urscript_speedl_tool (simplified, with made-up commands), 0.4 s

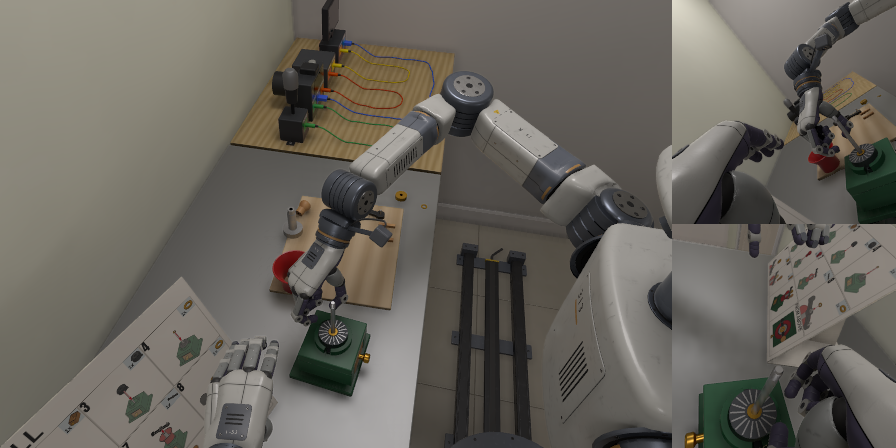R -22 719 467, 16 96 -22, -80 0 -59, 15, tips 17 26 106, 17 68 108, 6 44 70, -10 41 62, -22 41 55. L -97 631 290, 3 82 57, -5 57 -82, 96, tips 15 12 123, 21 -106 124, 4 -106 125, -13 -107 122, -28 -104 102. Base. Camera 835, 0 72 69, 100 0 0

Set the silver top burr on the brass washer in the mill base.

right: speedl(in_tool([-0.008, -0.001, -0.014, 0.00, 0.00, 0.00]), a=5)
right: rq_move(215)
right: set_thumb([0.000, 0.000, 0.000])
right: set_index([0.000, 0.000, 0.000])
right: set_middle([0.000, -0.001, 0.005])
right: set_ring([0.000, 0.001, 0.004])
right: set_little([0.003, -0.004, 0.009])
left: speedl(in_tool([0.000, 0.000, 0.000, 0.00, 0.00, 0.00]), a=5)
left: rq_move(0)
left: set_thumb([0.000, 0.000, 0.000])
left: set_index([0.000, 0.000, 0.000])
left: set_middle([0.000, 0.000, 0.000])
left: set_ring([0.000, 0.000, 0.000])
left: set_little([0.000, 0.000, 0.000])
set_base([0.000, 0.000, 0.000])
